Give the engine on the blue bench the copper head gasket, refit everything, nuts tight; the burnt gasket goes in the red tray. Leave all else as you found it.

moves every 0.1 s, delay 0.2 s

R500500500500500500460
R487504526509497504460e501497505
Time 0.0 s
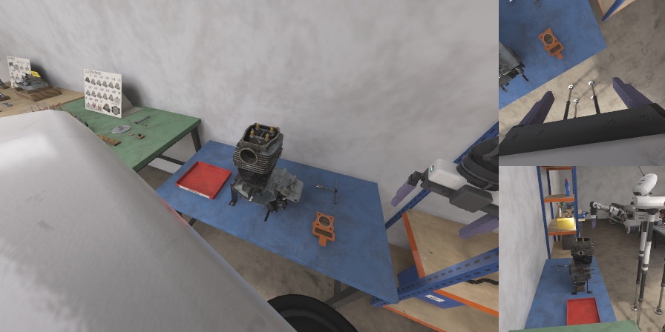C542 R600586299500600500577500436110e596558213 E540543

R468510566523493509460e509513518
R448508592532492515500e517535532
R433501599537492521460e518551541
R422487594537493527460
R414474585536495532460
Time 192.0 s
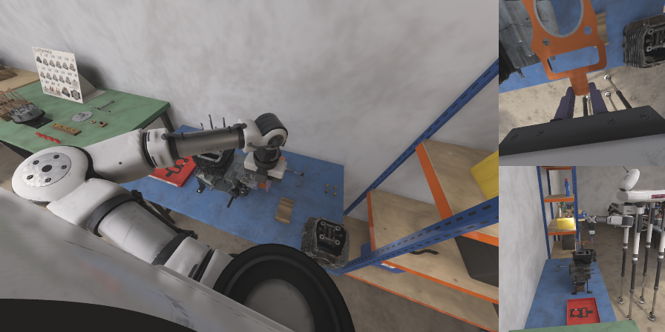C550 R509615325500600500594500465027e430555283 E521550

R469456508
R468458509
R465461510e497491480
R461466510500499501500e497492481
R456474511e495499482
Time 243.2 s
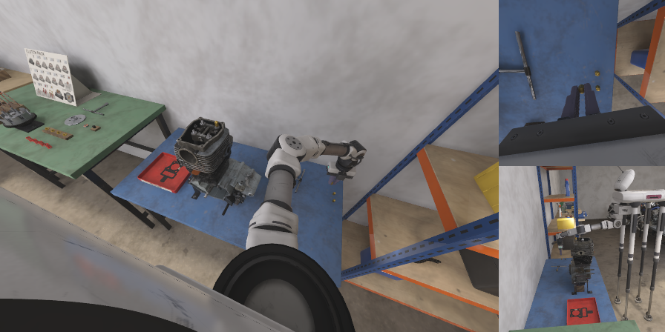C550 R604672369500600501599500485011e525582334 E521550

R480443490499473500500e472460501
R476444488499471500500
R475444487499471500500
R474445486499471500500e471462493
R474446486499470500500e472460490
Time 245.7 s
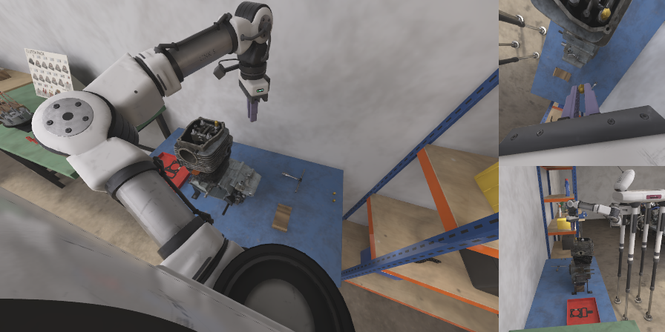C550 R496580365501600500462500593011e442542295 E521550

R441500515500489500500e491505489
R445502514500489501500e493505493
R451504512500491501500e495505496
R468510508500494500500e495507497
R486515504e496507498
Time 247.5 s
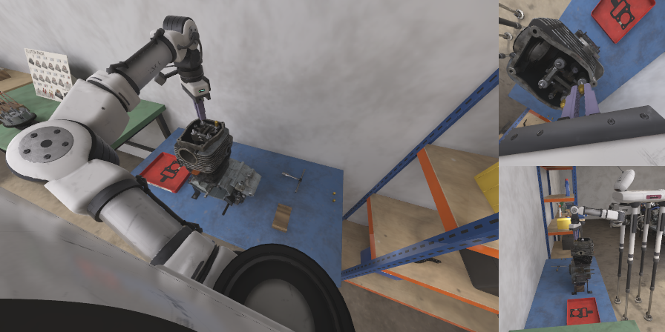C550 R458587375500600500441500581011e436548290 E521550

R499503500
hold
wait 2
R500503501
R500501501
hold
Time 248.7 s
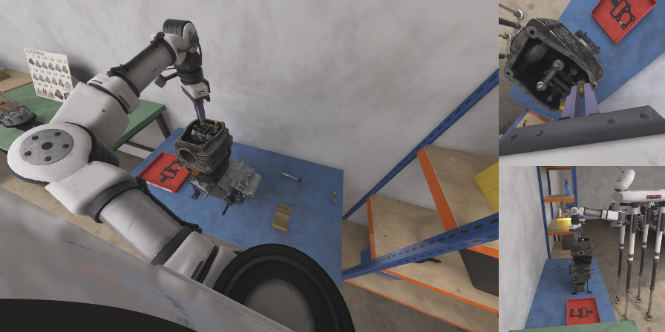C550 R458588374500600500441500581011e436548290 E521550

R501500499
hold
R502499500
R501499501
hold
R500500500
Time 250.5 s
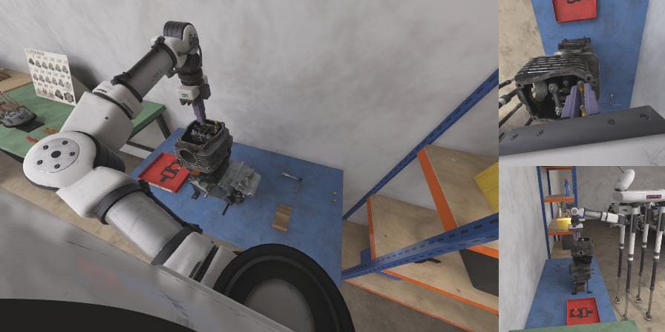C550 R458589375501600500542499591011e434554291 E521550

R499502500500556501500
R499501500500556501500e499504501
R500501500499556500500e501495499
R500502500499556501500e501496499
R500502500500557501500
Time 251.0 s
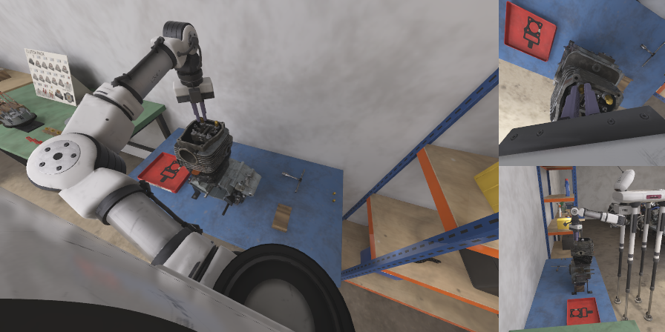C550 R458589375501600500600499509011e435553291 E521550

R499501500500557500500e499505501
R500501500499556500500e501495499
R500502500500556501500e501495500
R500502500500556501500
R500502500500556500500e499505501
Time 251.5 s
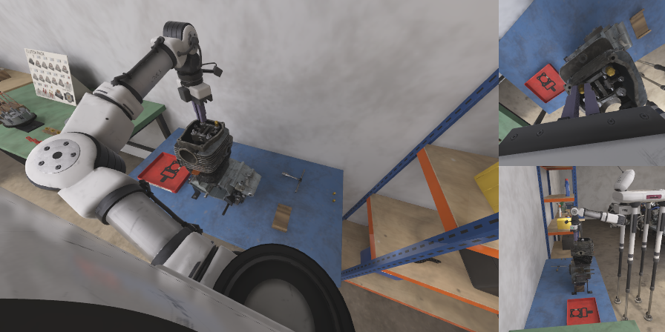C550 R458590375501600500557500418011e435553291 E521550

R500502500499556500500e501495499
R500501500500552500500
R500499500500533500500e500500500
R500497500
R500496500500502500500
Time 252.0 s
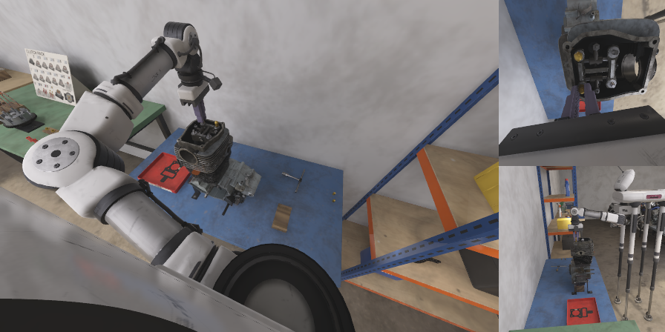C550 R458590375501600500464500407011e435553291 E521550

hold
hold
R500499499
hold
hold
hold
R500500500
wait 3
R500500500500500500514
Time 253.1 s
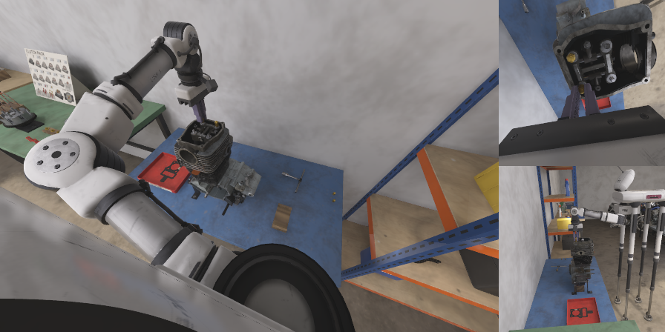C550 R458589374501600500460500409011e435553291 E521550

R500500500500500500513
hold
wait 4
R500490500
R501476500
R514473496500498500500
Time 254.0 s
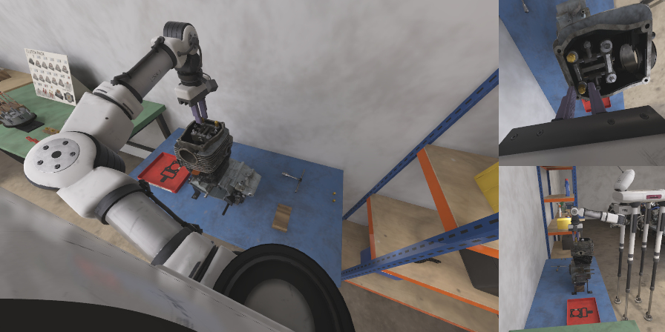C550 R458589374501600500460500408024e435553291 E521550

R533480490500495501500e507485501
R548489486500492501500e507485501
R556496484500491500500e507489503
R559499482500491499500e508491506
R560500482500490499500e511490509
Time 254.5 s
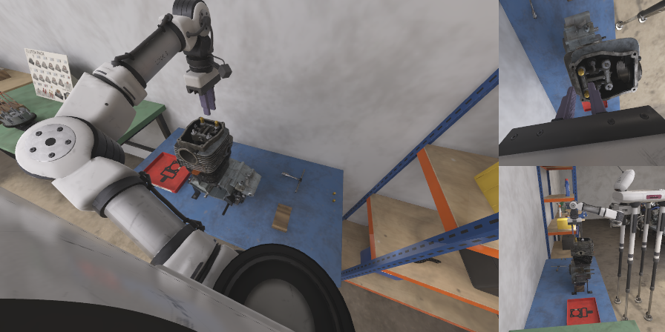C550 R473579370500600500468500405024e439546293 E521550

R560500482500490500500e514489511
R560500482500490500500e518488514
R560500482500490500500e520487515
R560500482500491499500e522495521
R560500482500491499500e524501525
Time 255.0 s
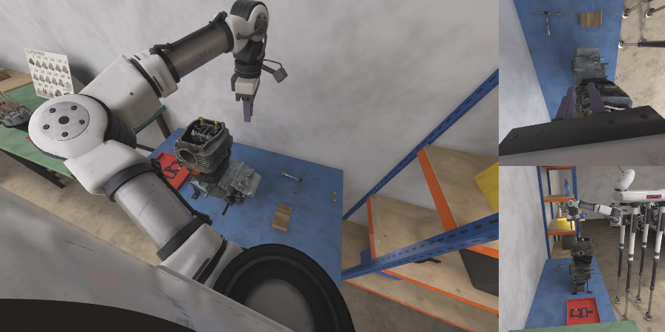C550 R506579361499600500486500401024e447539299 E521550

R559500482500490499500e528500525
R559500482500490500500e532503528
R560500482500490500500e536500527
R560503483500490499500e539499525
R559507484500489499500e541505526
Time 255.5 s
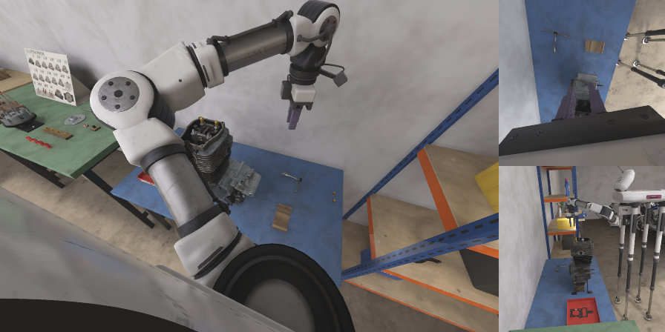C550 R538579352499600500503500400024e463539313 E521550

R558515487500487499500
R556523490500485499500
R552531494500483499500e542516521
R547538498500481499500e539523520
R541546502500481499500e535521516
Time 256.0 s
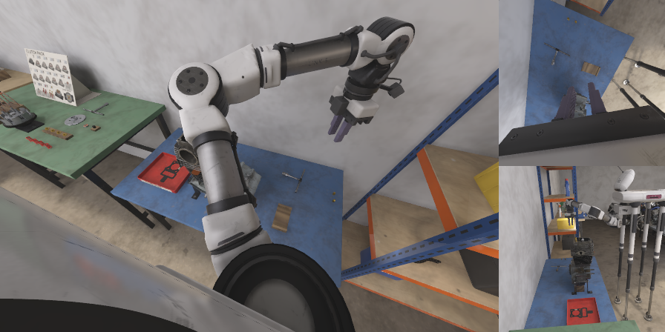C550 R570586345499600500528500404024e486543326 E521550

R535551505501481499500e530519512
R530554507501480499500e526520510
R526556509500480499500e524523509
R525556510500481499500
R525557510501481499500
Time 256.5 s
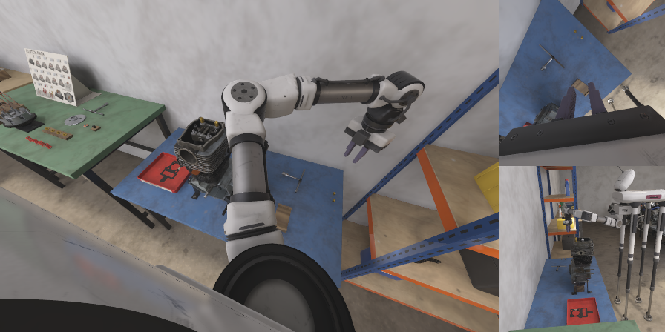C550 R590613347499600500560500420024e503554333 E521550

R525557510501481499500e526528505
R524557510500480499500e528527503
R523557510500481499500
R521558510501483500500
R517560508501486500500e524534498
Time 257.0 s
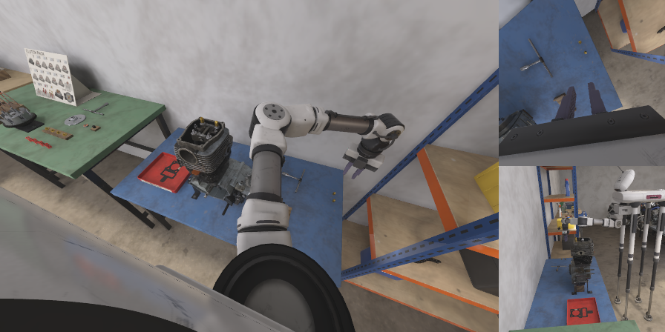C550 R603643352499600499584500446024e519570335 E521550

R513561507501489499500e520534496
R508561505500493499500e515533495
R503560503
R500552503
R499538502
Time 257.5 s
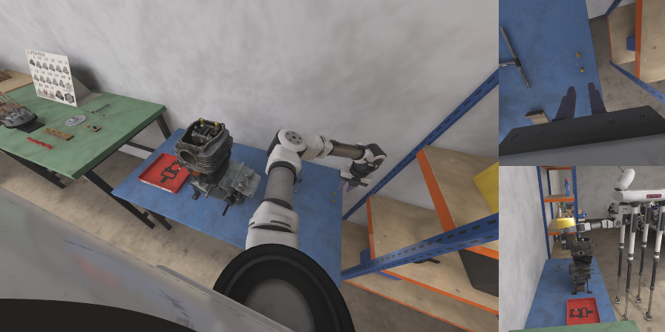C550 R611676355499600499593501465024e530589333 E521550

R499522501
hold
hold
R499500500
hold
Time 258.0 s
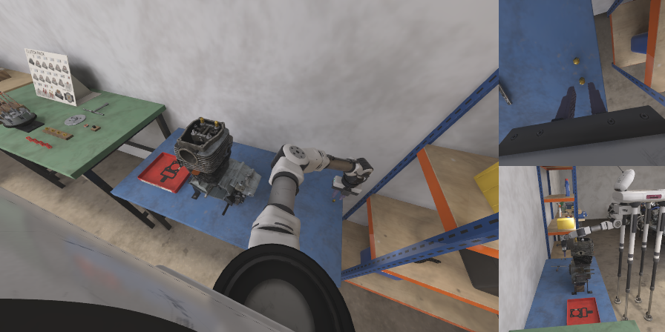C550 R611689355499600500593500464024e532596331 E521550

hold
hold
hold
R501510500501499500500
R502520501e507509496
R501523500e506510495
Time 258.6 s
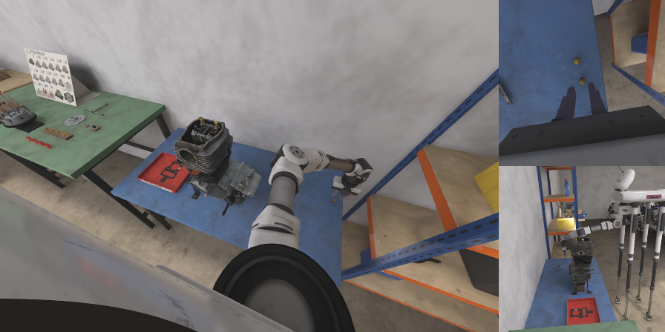C550 R611691355500600500594500465024e532597331 E521550

R500518501e504509496
R500510500
hold
hold
R500500500500500499476
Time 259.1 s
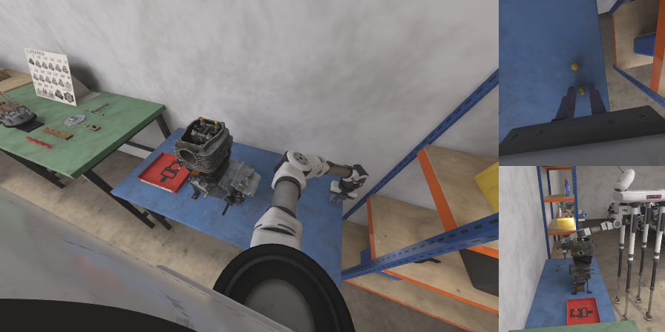C550 R611698355499600501594501465024e535601329 E521550

hold
hold
R500500500
hold
hold
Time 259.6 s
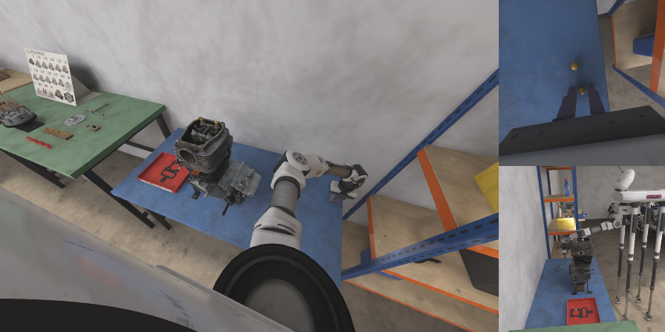C550 R611698355500600501594500465011e534601330 E521550

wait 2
R500487500500499501500
R500471500500497500500
R500455500500492500500e490473508
R499445500499487500500e491467509
R498439499499483500500e488464508
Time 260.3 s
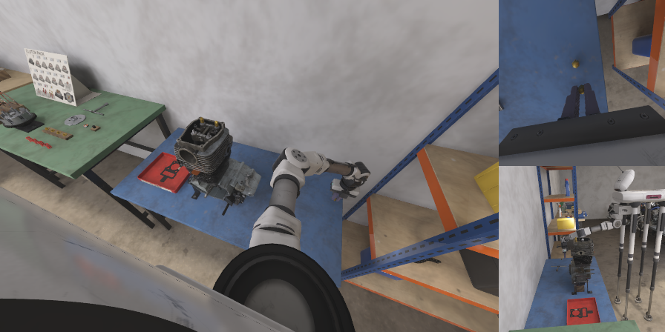C550 R611690355500600501595500469011e531594332 E521550

R496437498499480500500e485463506
R491436497499476501500e483463505
R485438495499474501500e479462503
R480440492500472500500
R476441491500470500500
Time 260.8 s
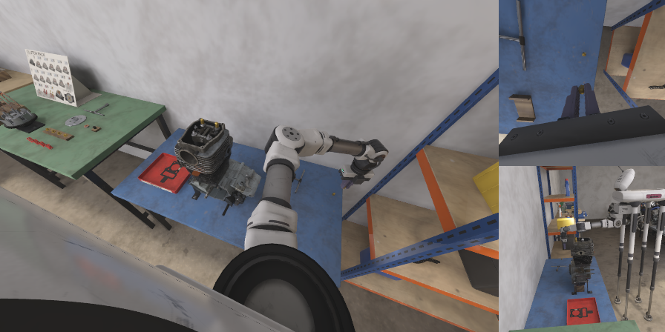C550 R608658354500600500600500505011e522575335 E521550

R474440491499468500500e470461497
R474442491499468500500e471460494
R474442491500469500500e473463492
R474443490500469500500e474473492
R473442491499468500500e473478491
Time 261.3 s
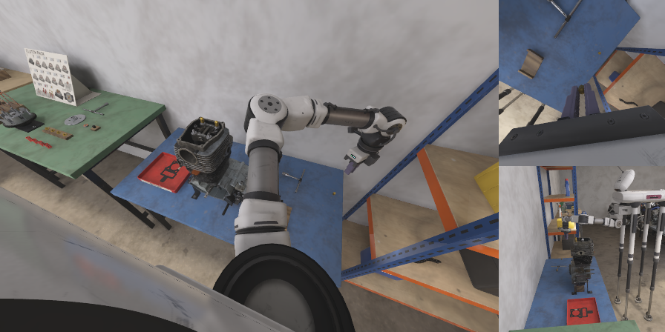C550 R595625350500600500581500558011e506554333 E521550

R471443491499468500500e473482491
R467445493500469500500e470484490
R461450495500469501500
R453457497499471500500
R447464499499473500500
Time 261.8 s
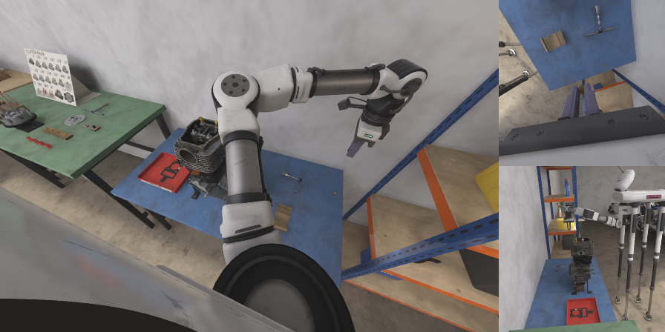C550 R579595345500600500536500593011e490543327 E521550

R442473503499476500500e453484473
R439482506500480501500
R436491508500483501500
R435496509499485500500
R435500510499487500500e456505470
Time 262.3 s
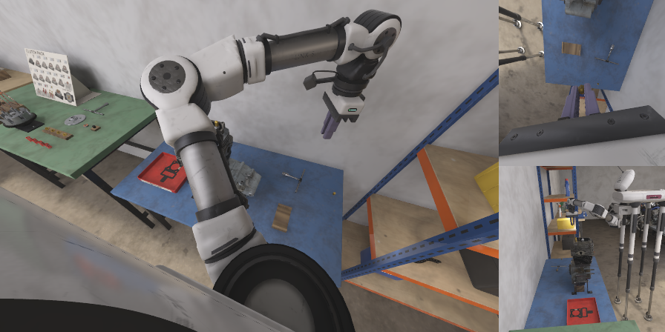C550 R549580345499600500493500600011e465536312 E521550

R436500510500488500500e460505468
R436501509500488501500e464507468
R436501510500488501500e468509469
R436500510500487501500e472508469
R436500510500488500500e475508470
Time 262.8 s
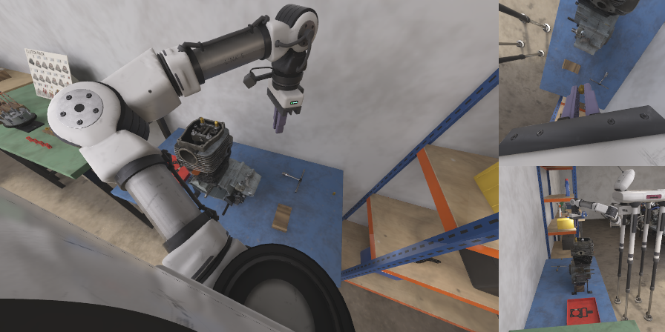C550 R515580350500600500469500595011e443540296 E521550

R436501510500488500500e480502470
R437501509500488501500e485499472
R441501508500488501500e488501476
R447503508500490501500e490504482
R465510506500493500500
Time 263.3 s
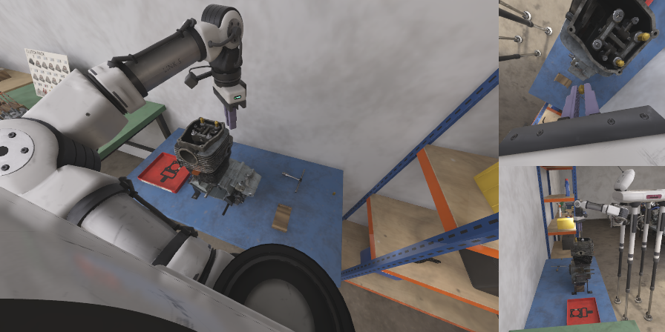C550 R480580354500600500448500585011e433542280 E521550

R484516503
R495512501
R499504500500500501500
hold
hold
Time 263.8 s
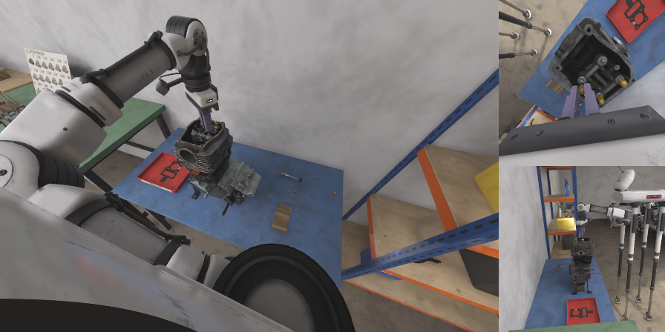C550 R467585356500600499441500581011e430546277 E521550

hold
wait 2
R500504500
R499508500501500499500
R499509500
R499507500
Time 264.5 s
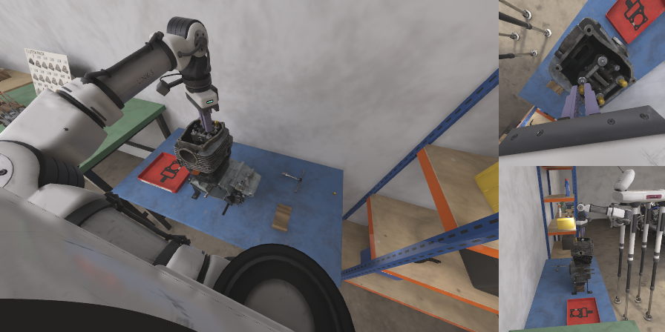C550 R467586356499600500441500581011e430547277 E521550

R500504500
hold
hold
hold
hold
hold
